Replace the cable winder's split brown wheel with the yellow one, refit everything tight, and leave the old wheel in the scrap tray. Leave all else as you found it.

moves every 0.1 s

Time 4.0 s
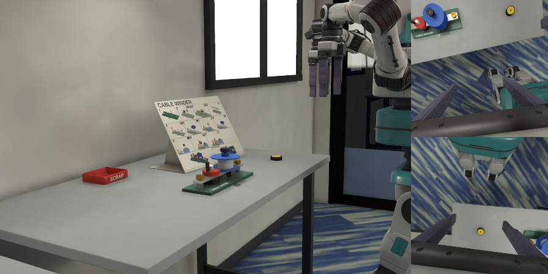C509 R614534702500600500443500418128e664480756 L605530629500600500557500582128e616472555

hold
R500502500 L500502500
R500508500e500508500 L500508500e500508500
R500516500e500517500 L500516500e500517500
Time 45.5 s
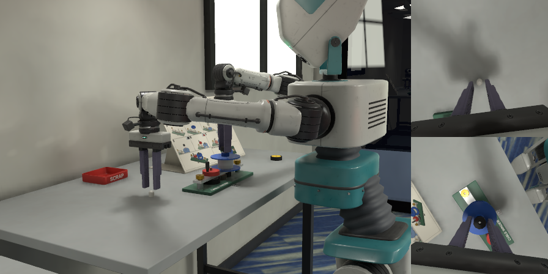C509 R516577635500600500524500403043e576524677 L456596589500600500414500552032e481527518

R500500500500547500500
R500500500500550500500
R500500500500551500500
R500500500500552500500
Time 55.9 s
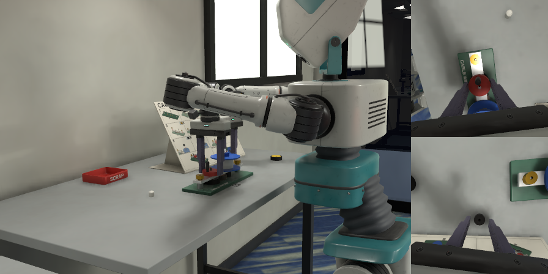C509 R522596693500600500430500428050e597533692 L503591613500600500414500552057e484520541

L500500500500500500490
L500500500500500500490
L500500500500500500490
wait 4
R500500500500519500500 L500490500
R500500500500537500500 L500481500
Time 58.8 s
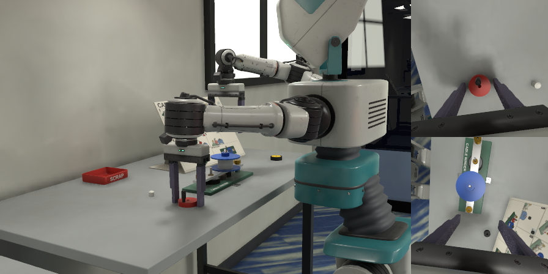C509 R518564657500600501414500552116e588513682 L486602565500600500414500552076e488531490

R495511448
R495516450 L500499500
R496523458 L500494500
R497528469 L500488500
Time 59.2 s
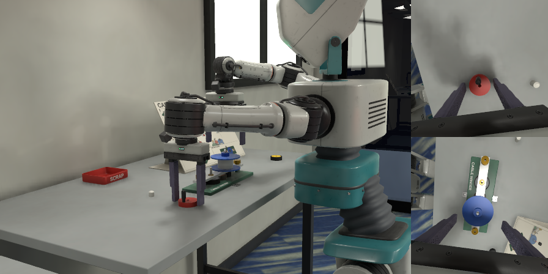C509 R516571639500600501415500552124e580515677 L486601565500600500414500552076e488531490

R498526484 L500486501
R500521495 L500487500
R500511499 L501493500
R500503501 L500498500
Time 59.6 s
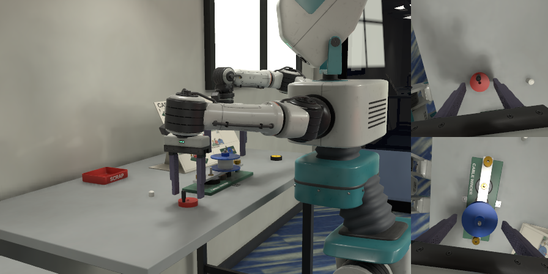C509 R516579635500600500414500552124e578519676 L486596565500600500414500552076e489529490

hold
R500500500
R500501500
R500507500
R500514500
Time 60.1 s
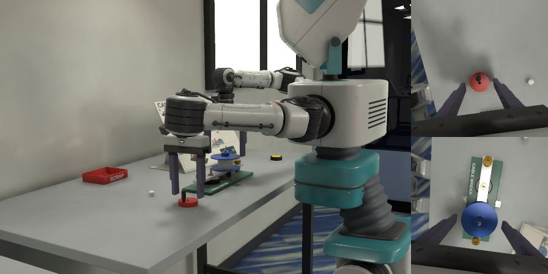C509 R516580635500600500414500552124e578519677 L486596565500600500414500552076e488529490

R500521501e501507503
R500526501e501508503
R500522500e500509503 Le501496500
R500514500
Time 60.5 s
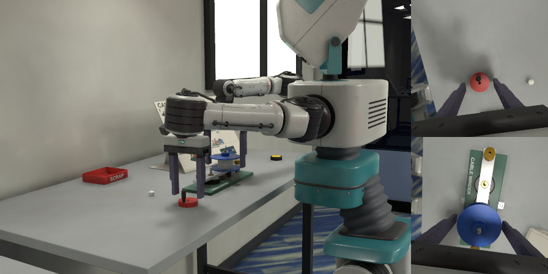C509 R516590635500600500414500552124e577523678 L486596565500600500414500552076e489529490

R501507500
R500502500
hold
R500500500500500501460
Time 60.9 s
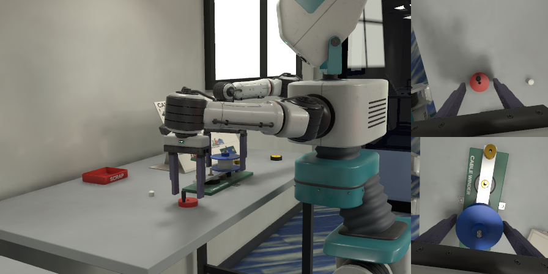C509 R516592635500600500414500552124e577524678 L486596565500600500415500552076e489528490

R500500500500500501460
R500500500500500500460
hold
R500500500500500500460
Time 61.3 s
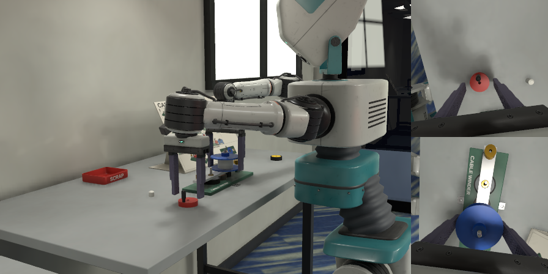C509 R516592635500600500414500552103e578524678 L486596565500600500414500552076e489528490

R500500500500500500460
R500500500500500500490
R500500500500500500490
R500500500500500500490
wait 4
R500490500 L500500500500522500500
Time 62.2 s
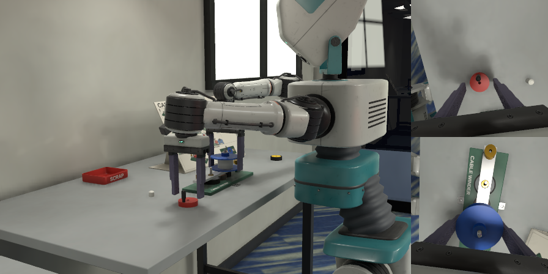C509 R516592635500600500414500552103e578524678 L486596565500600500414500552076e489528490

R500480500 L500500500500544500500
R500470500 L500500500500551500500
R500464500 L500500500500551500500
R500463501500501500500 L500500500500551500500e500499500
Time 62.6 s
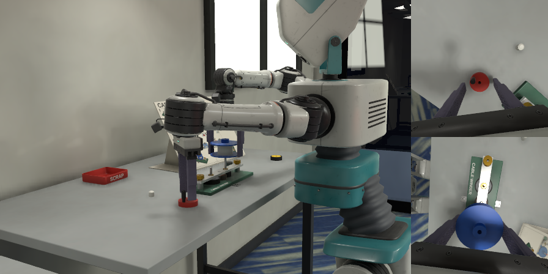C509 R516578635500600500415500552103e578518677 L486596565500600500479500598076e488530490

R502467503500503500500 L500500500500551500500
R508475513500507500500 L500500500500551500500
R515484525500512500500 L500500500500551500500
R521494535500516499500 L500499500500551500500e500500499
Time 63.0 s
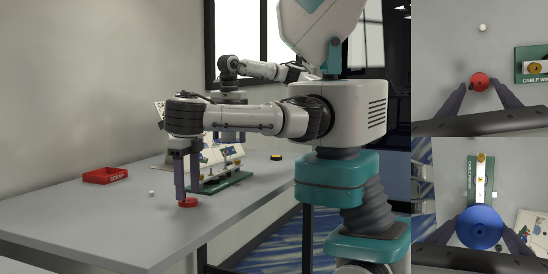C509 R521569643499600500423500563103e583513679 L486596565500600500554500584076e488530490

R524501540500518499500 L500498500500548500500
R525507542500519500500 L500492500500530500500
R525512542500519500500 L500485501
R524515540500518499500 L501478504
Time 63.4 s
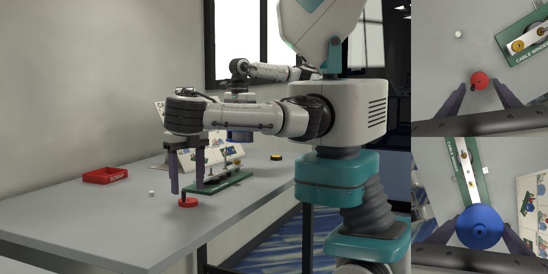C509 R530572659499600500441500581103e598516690 L486593565500600500581500559076e488529490

R523517539500518499500 L503476509500500500468
R523521538501519500500e533509512 L505479522e493485522
R522525536500519500500 L508484536
R519530533500518500500 L511490544
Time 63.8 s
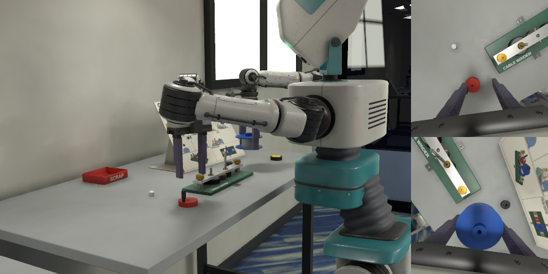C509 R542583678500600499470500595103e613521695 L489583577500600500581500559059e485523500

R517534529500518500500 L512496547
R513538521501518500500 L511503545
R509538514501516500500 L510508540
R504530507500511500500 L507511527
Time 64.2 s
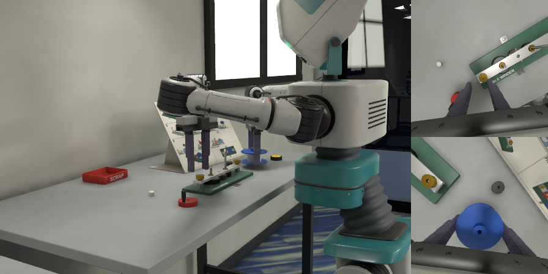C509 R547598686500600500493500600103e621529698 L493584594501600499581500559044e482521520

R501520502500505500521 L503512515
R500509500 L501508506
R500502500500500500500
hold
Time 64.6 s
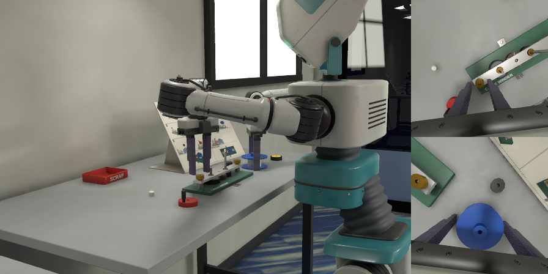C509 R547603686500600500498500600124e621531698 L494587598500600500581500559044e482523524

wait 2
R500500500
R500492500
R500482500
R500470500e502487499
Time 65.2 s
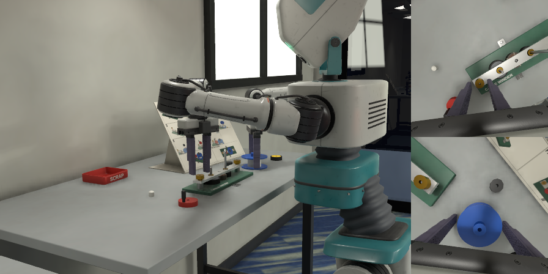C509 R547599686500600500498500600124e621529698 L494587598500600500581500559044e482523524

R500464500500501500500e500483498
R499468499500504500500
R499478498500508500460
R497485495500513500460
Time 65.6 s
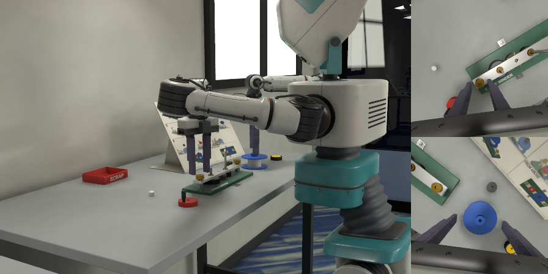C509 R547587686500600500502500600124e621524697 L494587598500600500581500559044e482522524

R494489491500516500460
R493492488500518499500
R493495488500518500460
R492497488500518500460
